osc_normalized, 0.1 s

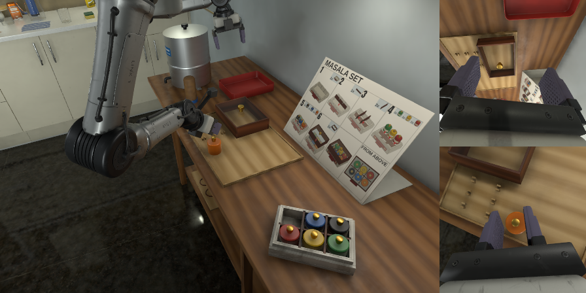R 140 1 118, 54 51 -67, 69 -73 0, 34. L 277 356 269, 12 -12 -99, 99 3 12, 94. Base. Camera 61 -848 689, 9 79 -61, 98 -16 -6

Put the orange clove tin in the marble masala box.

[0.013, 0.022, -0.051, 0.000, 0.000, 0.000, 0.28, 0.000, 0.000, 0.000, 0.000, 0.000, 0.000, -1.00, 0.000, 0.000, 0.000]
